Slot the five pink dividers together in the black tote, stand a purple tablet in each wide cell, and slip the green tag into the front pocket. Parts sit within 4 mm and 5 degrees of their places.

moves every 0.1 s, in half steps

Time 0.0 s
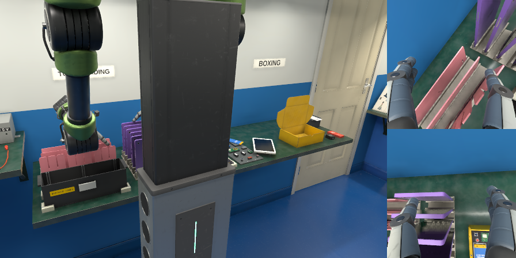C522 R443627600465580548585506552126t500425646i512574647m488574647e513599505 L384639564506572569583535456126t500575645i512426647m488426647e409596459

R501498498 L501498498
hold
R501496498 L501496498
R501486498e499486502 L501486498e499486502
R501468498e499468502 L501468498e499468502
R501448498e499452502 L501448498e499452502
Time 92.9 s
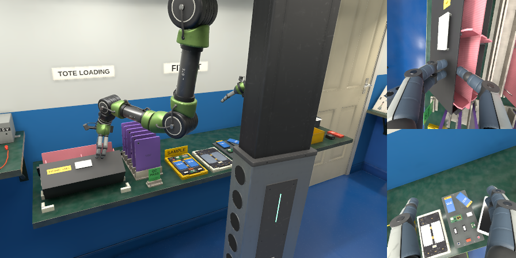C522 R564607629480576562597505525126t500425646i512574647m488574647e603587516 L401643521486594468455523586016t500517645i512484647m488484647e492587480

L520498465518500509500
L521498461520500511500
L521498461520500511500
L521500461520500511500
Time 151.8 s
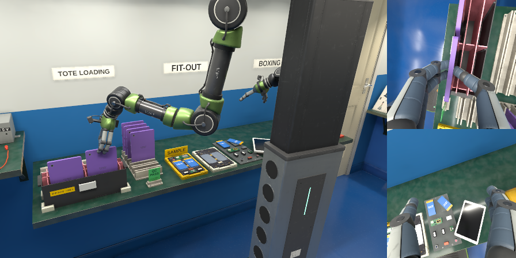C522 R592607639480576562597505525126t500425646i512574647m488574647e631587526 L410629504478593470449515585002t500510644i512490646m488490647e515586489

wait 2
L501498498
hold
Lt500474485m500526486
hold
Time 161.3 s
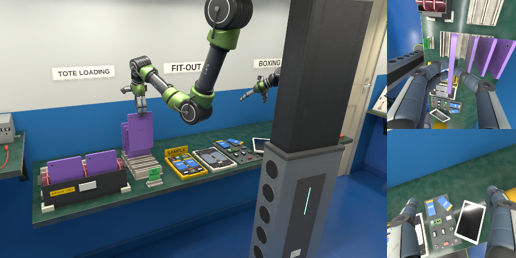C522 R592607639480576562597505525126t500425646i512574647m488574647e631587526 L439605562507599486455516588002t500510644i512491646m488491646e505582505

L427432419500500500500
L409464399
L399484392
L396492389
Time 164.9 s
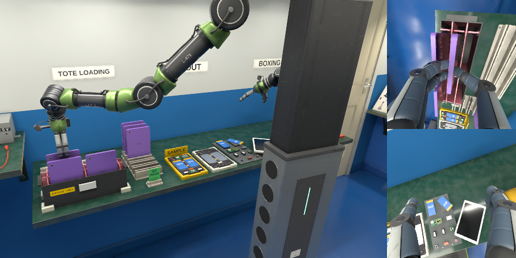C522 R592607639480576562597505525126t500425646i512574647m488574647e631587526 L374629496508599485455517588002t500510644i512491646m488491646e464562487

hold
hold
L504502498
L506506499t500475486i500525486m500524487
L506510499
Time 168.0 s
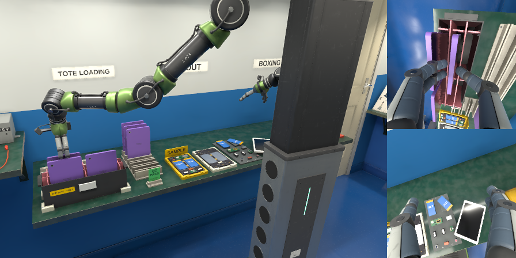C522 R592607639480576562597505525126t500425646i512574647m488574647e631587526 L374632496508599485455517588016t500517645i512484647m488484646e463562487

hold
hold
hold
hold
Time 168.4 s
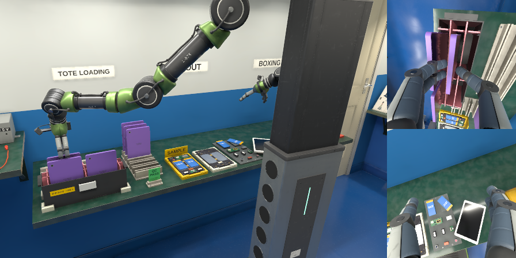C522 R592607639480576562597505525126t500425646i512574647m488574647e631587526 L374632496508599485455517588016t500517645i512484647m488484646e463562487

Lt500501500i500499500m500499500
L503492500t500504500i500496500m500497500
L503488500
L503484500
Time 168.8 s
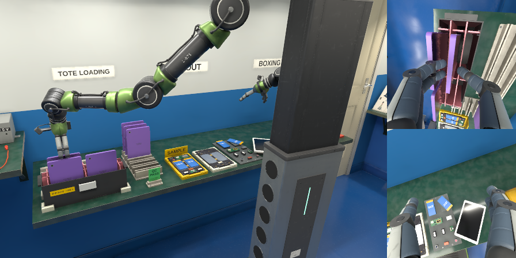C522 R592607639480576562597505525126t500425646i512574647m488574647e631587526 L374631496508599485455517588021t500520645i512481647m488482646e464562487

L503484500
L503484500
L503482500
L503480500
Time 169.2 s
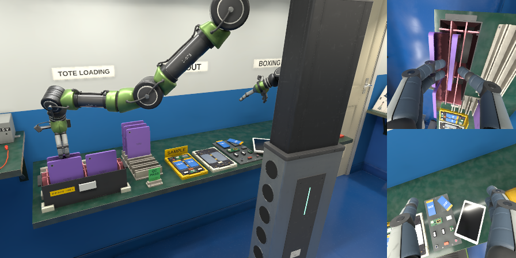C522 R592607639480576562597505525126t500425646i512574647m488574647e631587526 L374629496508599485455517588023t500521645i512480647m488481646e464562487

L503478500
L504476498
L506472502
L518464516
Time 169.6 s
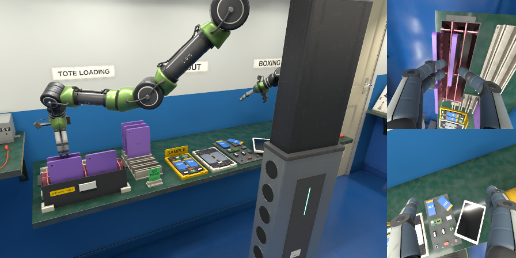C522 R592607639480576562597505525126t500425646i512574647m488574647e631587526 L374626496508599485455517588023t500521645i512480647m488481646e464562487

L534462540
L558470569
L576484594
L589496607
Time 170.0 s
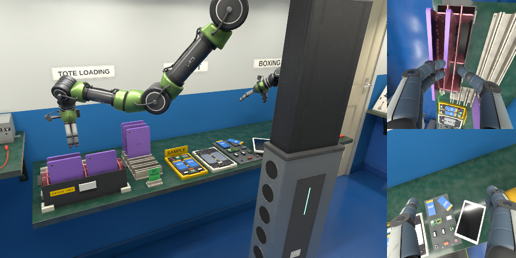C522 R592607639480576562597505525126t500425646i512574647m488574647e631587526 L381622505508599485455517588023t500521645i512480647m488481646e471568490

L593502615
L593504615
L593504615
L593502615
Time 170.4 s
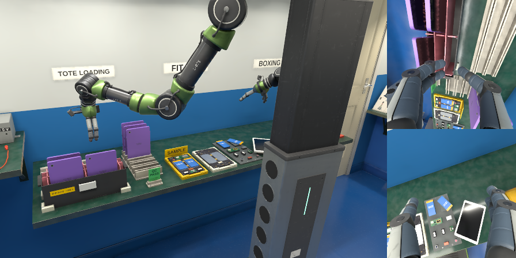C522 R592607639480576562597505525126t500425646i512574647m488574647e631587526 L397622525508599485455517588023t500521645i512480647m488481646e482575496

L596502614
L594504616
L594504616
L594504616
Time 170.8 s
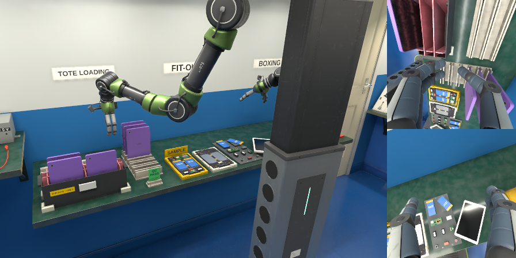C522 R592607639480576562597505525126t500425646i512574647m488574647e631587526 L411623543508599485455517588023t500521645i512480647m488481646e492579501

L594504616502500501500
L594504616
L593502615
L587502605
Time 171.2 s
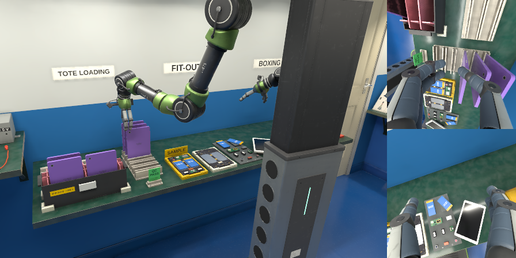C522 R592607639480576562597505525126t500425646i512574647m488574647e631587526 L426624561507599485455516588023t500521645i512480647m488481646e499581505

L578502595
L560502573
L543502549
L524500527
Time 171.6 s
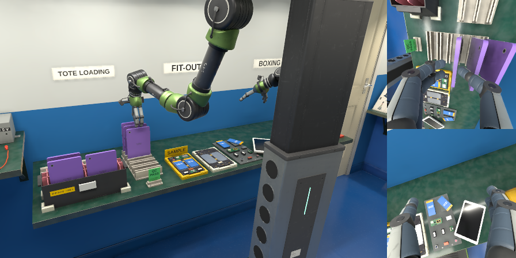C522 R592607639480576562597505525126t500425646i512574647m488574647e631587526 L435625573507599485454516588023t500521645i512480647m488481646e502581509

hold
hold
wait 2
L500508500t500497499i500502499m500502499
L497516500t500487495i500510497m500509497
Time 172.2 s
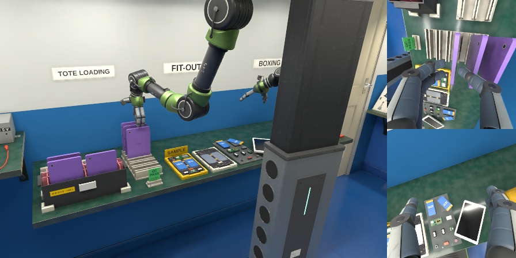C522 R592607639480576562597505525126t500425646i512574647m488574647e631587526 L436625574507599486454516588022t500520645i512481646m488481646e503581509

L497526500500498500500t500496498i500503499m500503499
L497530500t500487495i500511497m500510497
L500528500t500502502i500499501m500499501
L501522498t500493498i500506498m500506499
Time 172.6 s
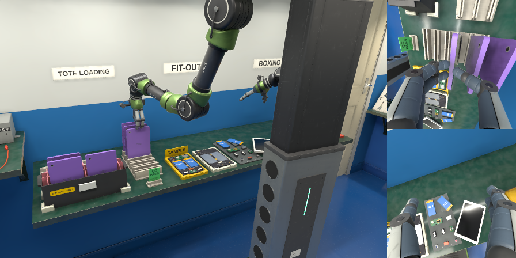C522 R592607639480576562597505525126t500425646i512574647m488574647e631587526 L435629574508599486454516587004t500510642i512489644m488489644e503581509

L501514498t500509504i500494502m500494503
Lt500508503i500495502
Lt500510504i500494503m500494503
Lt500504502i500497502m500498501
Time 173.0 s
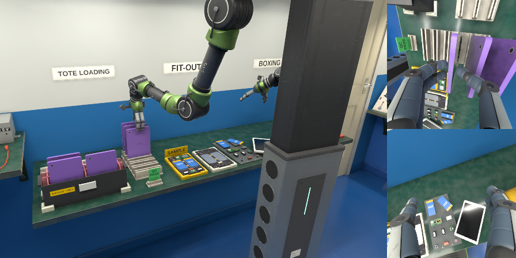C522 R592607639480576562597505525126t500425646i512574647m488574647e631587526 L435631574508599486454516587018t500518646i512483647m488484647e503581509

Lt500499500i500499500
Lt500498499i500501499m500501499
hold
hold
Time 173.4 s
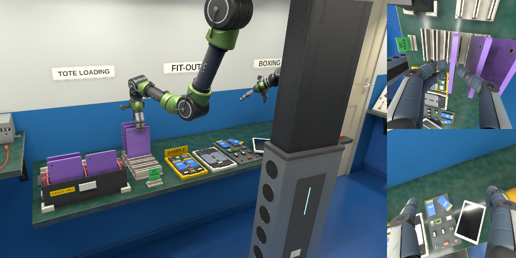C522 R592607639480576562597505525126t500425646i512574647m488574647e631587526 L435631574508599486454516587017t500518645i512483646m488484647e503581509

hold
hold
Lt500495500i500504500m500505500
L500500497
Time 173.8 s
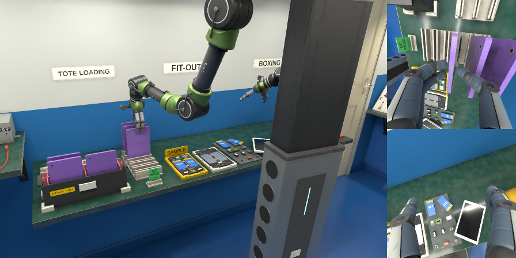C522 R592607639480576562597505525126t500425646i512574647m488574647e631587526 L435631574508599486454516587017t500518645i512483646m488484646e503581509

Li500504500
Lt500495500i500505500m500505500
Lt500495500m500505500
Lt500500501i500505500m500501500
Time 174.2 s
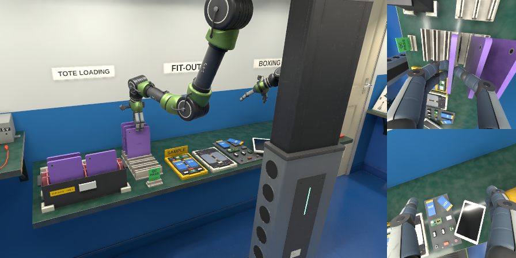C522 R592607639480576562597505525126t500425646i512574647m488574647e631587526 L435631574508599486454516587006t500512646i512488647m488489647e503581509

Lt500495498i500504499m500505498
L501496498t500483491i500513494m500514493
L501482498t500473483i500520489m500522489
L501464498t500471481i500522487m500524487
L501438498i500523488
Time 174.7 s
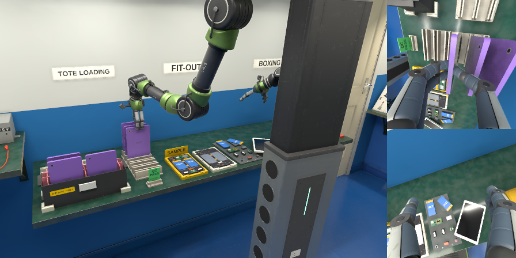C522 R592607639480576562597505525126t500425646i512574647m488574647e631587526 L435630574508599486454516587002t500510644i512490646m488490646e503581509

L501418498t500473483
L501396496t500473484
L497382490
L493372479
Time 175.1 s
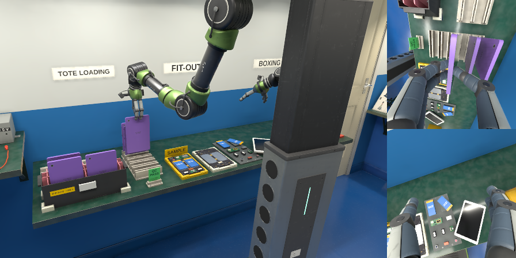C522 R592607639480576562597505525126t500425646i512574647m488574647e631587526 L434614574507599486454516587002t500509644i512490646m488490646e501580510

L486372463
L473394435
L461426405
L448458382
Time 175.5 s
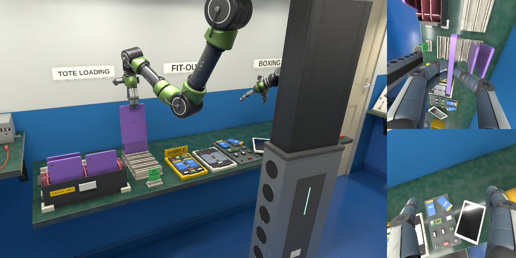C522 R592607639480576562597505525126t500425646i512574647m488574647e631587526 L431599566507599486454516587002t500509644i512490646m488490646e496578510

L444480368
L442492364
L442496364
L441498366
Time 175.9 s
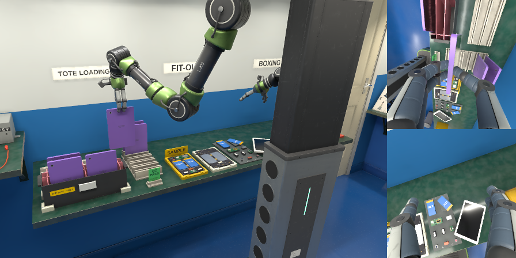C522 R592607639480576562597505525126t500425646i512574647m488574647e631587526 L420597543508599486454516587002t500509644i512490646m488490646e493579503

L441498366
L442498367
L444496368
L449498381
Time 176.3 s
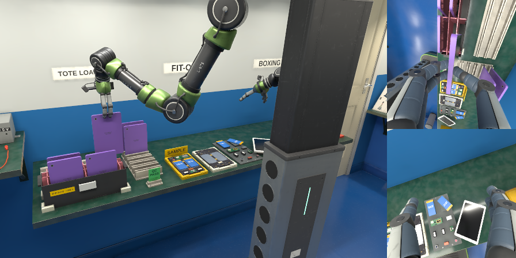C522 R592607639480576562597505525126t500425646i512574647m488574647e631587526 L410597523508599486454516587002t500509644i512490646m488490646e489578497

L458500398
L474506430
L487510459
L497508482
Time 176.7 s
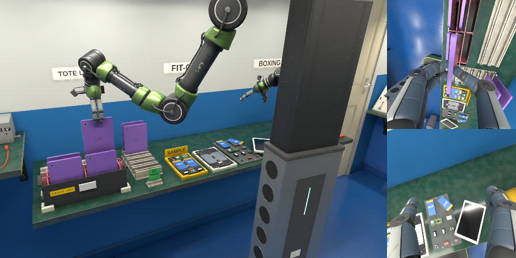C522 R592607639480576562597505525126t500425646i512574647m488574647e631587526 L405599512508599486454516587002t500509644i512490646m488490646e486577492

hold
hold
hold
hold
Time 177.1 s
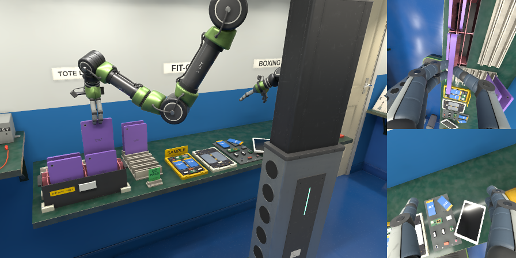C522 R592607639480576562597505525126t500425646i512574647m488574647e631587526 L405599512508599486454516587002t500509644i512490646m488490646e487578492

L501510498t500474485i500524487m500525487
L502524501500502500500
L500542503
L502556504497502500500
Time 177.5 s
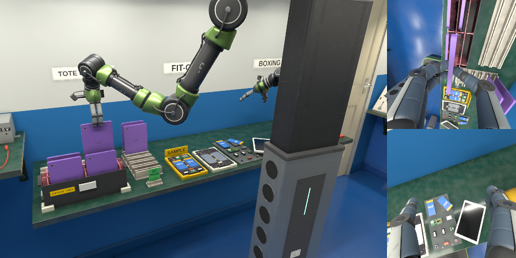C522 R592607639480576562597505525126t500425646i512574647m488574647e631587526 L405602512508599486454516587002t500509644i512490646m488490646e487578492

L503572502
L504586501
L503594500
L504594498502500501500
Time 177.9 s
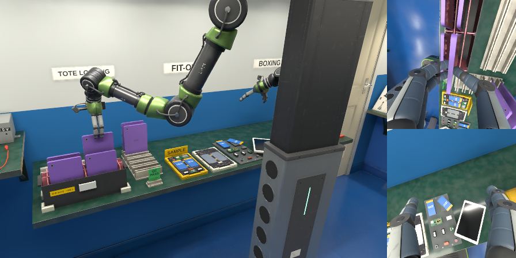C522 R592607639480576562597505525126t500425646i512574647m488574647e631587526 L405615512508598484455517587002t500509644i512490646m488490646e491579492

L504582498
L504564498
L501544498
L504528498
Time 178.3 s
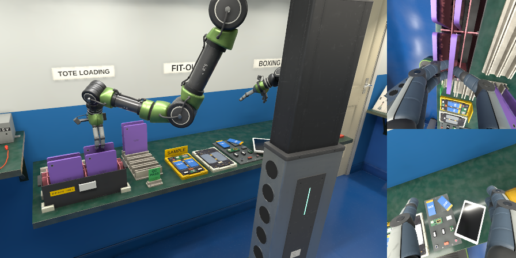C522 R592607639480576562597505525126t500425646i512574647m488574647e631587526 L405628512508599485455517587002t500509644i512490646m488490646e493581491

L504514498
hold
hold
hold
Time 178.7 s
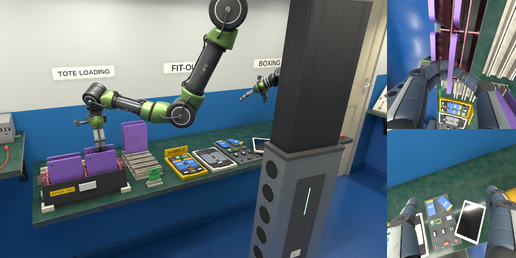C522 R592607639480576562597505525126t500425646i512574647m488574647e631587526 L405629512508599485455517588002t500509644i512490646m488490646e494581491

L503500500
L504506501
L504510501
L504510501
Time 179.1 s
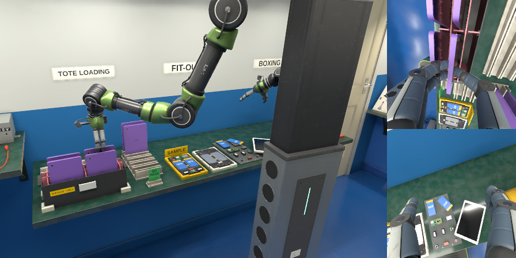C522 R592607639480576562597505525126t500425646i512574647m488574647e631587526 L405631512508599485455517588002t500509644i512490646m488490646e494581491

L503508500
L503506500
L504504498
hold
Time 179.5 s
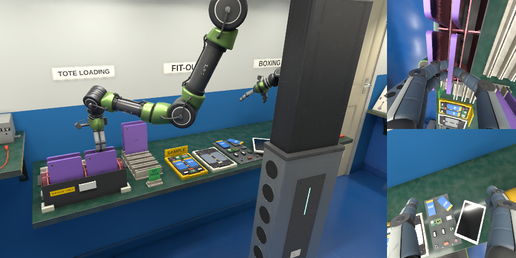C522 R592607639480576562597505525126t500425646i512574647m488574647e631587526 L405632512508599485455517588002t500509644i512490646m488490646e494581491

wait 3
L501498498t500486493i500513494m500513494
Lt500501500i500501500m500501500
Lt500502500i500499500m500499500
Lt500502500i500497500m500497500
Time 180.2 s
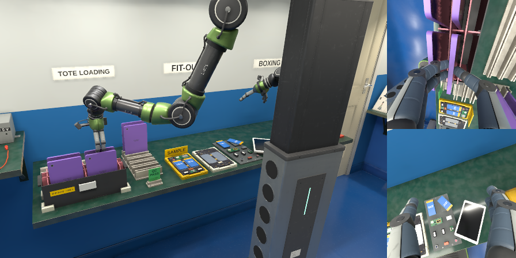C522 R592607639480576562597505525126t500425646i512574647m488574647e631587526 L405632512507599485455517588006t500512645i512489646m488489647e494581491

Lt500502500i500496500m500496500
L503500500
hold
Lt500501500m500498500
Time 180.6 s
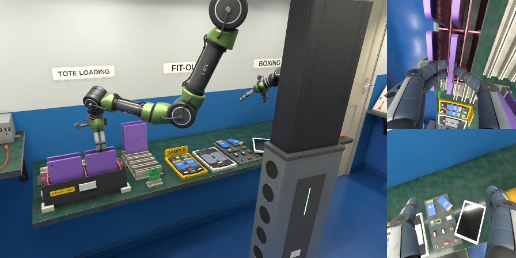C522 R592607639480576562597505525126t500425646i512574647m488574647e631587526 L405632512507599485455517588011t500514645i512486646m488486647e494581491

Lt500502500i500499500
hold
Lt500502501
hold
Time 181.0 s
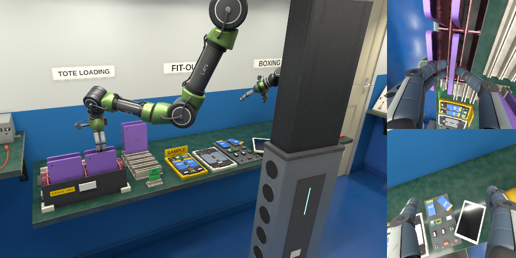C522 R592607639480576562597505525126t500425646i512574647m488574647e631587526 L405632512507599485455517588014t500516645i512485646m488484647e494581491

hold
Lt500501500
hold
hold
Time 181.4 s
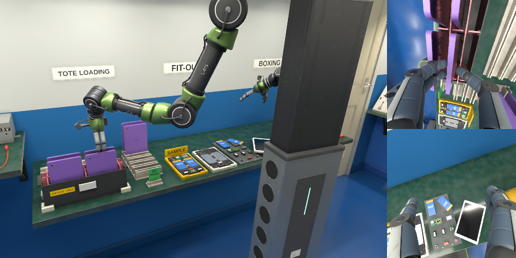C522 R592607639480576562597505525126t500425646i512574647m488574647e631587526 L405632512507599485455517588015t500517645i512485646m488484647e494581491

hold
L503492500t500504500i500496500m500496500
L503488500
L503484500t500503500
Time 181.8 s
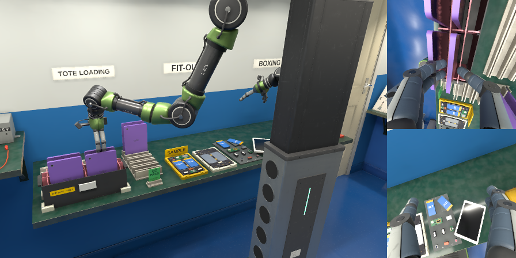C522 R592607639480576562597505525126t500425646i512574647m488574647e631587526 L405632512507599485455517588020t500520645i512482646m488482647e494581491

L501484498
L501484498
L501482498
L503482500
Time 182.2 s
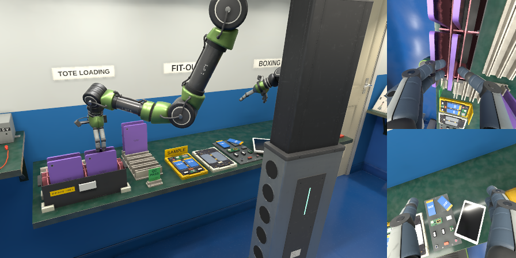C522 R592607639480576562597505525126t500425646i512574647m488574647e631587526 L405629512507599485455517588023t500521645i512481647m488480647e494581491

L503480500
L503476500
L503472502
L511466522
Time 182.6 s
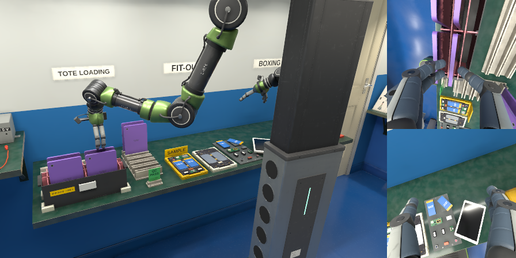C522 R592607639480576562597505525126t500425646i512574647m488574647e631587526 L405626513507599485455517588023t500521645i512481647m488480647e493581492

L520462549
L531472583
L541484612
L548498630
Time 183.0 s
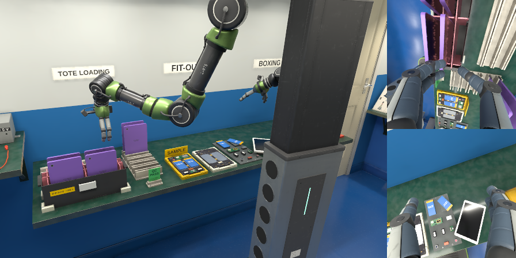C522 R592607639480576562597505525126t500425646i512574647m488574647e631587526 L409622525507599485455517587023t500521645i512481647m488480647e495581495

L550502637
L550504639
L550504639
L550504639
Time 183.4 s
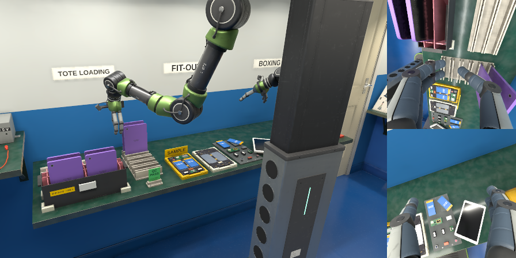C522 R592607639480576562597505525126t500425646i512574647m488574647e631587526 L417623547507599485455517587023t500521645i512481647m488480647e497581501

L552504641
L552506641503500500500
L551506638
L546504629
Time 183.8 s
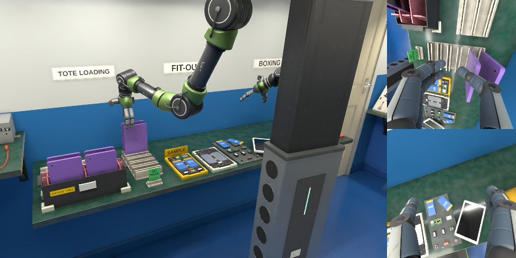C522 R592607639480576562597505525126t500425646i512574647m488574647e631587526 L425624569508599485455517587023t500521645i512481647m488480647e497579509

L543504613
L533500587
L526500561
L514498534
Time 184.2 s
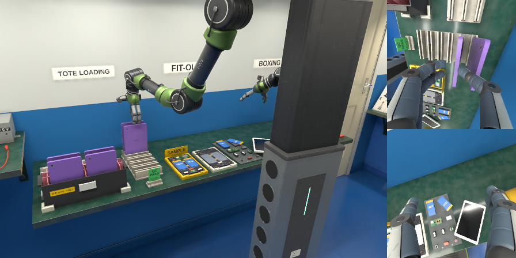C522 R592607639480576562597505525126t500425646i512574647m488574647e631587526 L430625583508599485455517588023t500521645i512481647m488480647e496576516

hold
L502498504
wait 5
L500498497
hold
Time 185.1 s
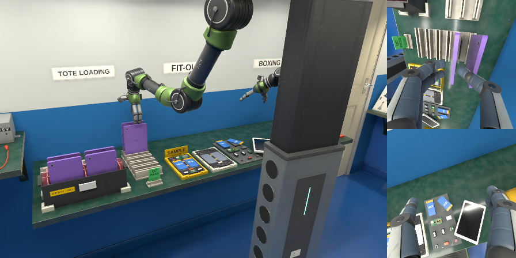C522 R592607639480576562597505525126t500425646i512574647m488574647e631587526 L430625585508599486455516588023t500521645i512481647m488480647e496576517

hold
L500508497t500497499i500502499m500502499
L497518498500498503500t500488496i500509497m500510497
L497526498t500496499i500503499m500503499
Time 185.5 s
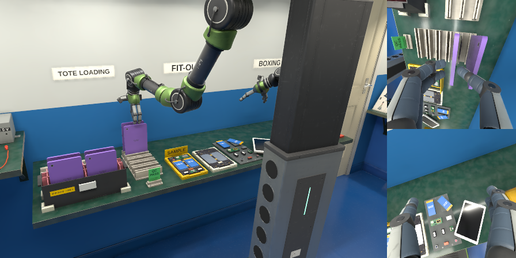C522 R592607639480576562597505525126t500425646i512574647m488574647e631587526 L430625584508599486455516588021t500519645i512481646m488481646e496576517

L497530498t500487495i500510497m500511497
L500528497t500500501i500500501m500500501
L501524498t500492497i500507498m500507498
Lt500509504i500495503m500494503
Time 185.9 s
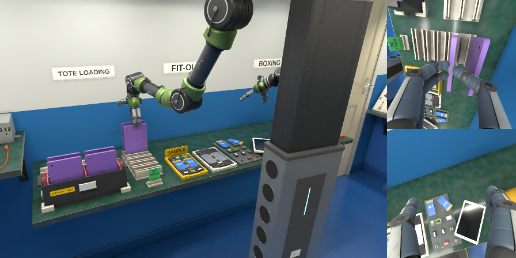C522 R592607639480576562597505525126t500425646i512574647m488574647e631587526 L429630584507599486454516587006t500511643i512488645m488488645e496576517

Lt500509503i500495502m500494502
Lt500511504i500494502
Lt500504502i500497501m500497501
L501498498t500499500i500499500m500500499
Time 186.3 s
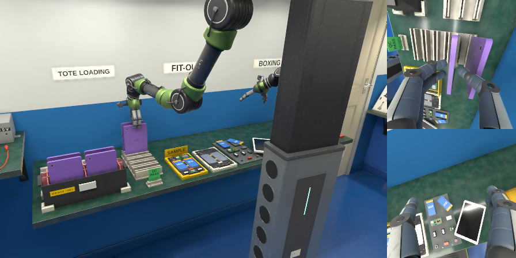C522 R592607639480576562597505525126t500425646i512574647m488574647e631587526 L429631584507599486454516587020t500520646i512483647m488482647e496576517

Lm500501500
Lt500494499i500505500m500505500
Lt500494500i500505500
L502498501t500494500i500505500m500505500
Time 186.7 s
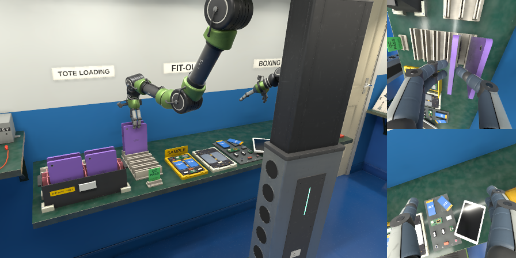C522 R592607639480576562597505525126t500425646i512574647m488574647e631587526 L429631584507599486454516587015t500516646i512484647m488485647e496576517

Lt500495500i500506500m500506500
Lt500494500i500506500m500506500
Lt500499500i500503500m500503500
Lt500488494i500508496m500509496
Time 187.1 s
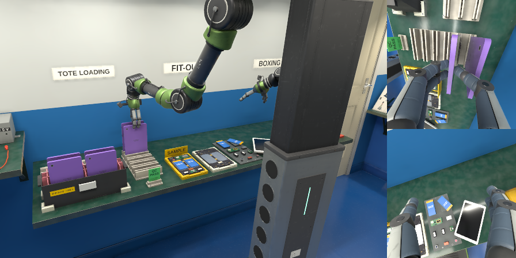C522 R592607639480576562597505525126t500425646i512574647m488574647e631587526 L429631585507599486454516587006t500512647i512489648m488489648e496576517

Lt500477487i500517491m500517491
L503496500t500469480i500523487m500524487
L501482498t500471481
L501464498i500524487m500524487
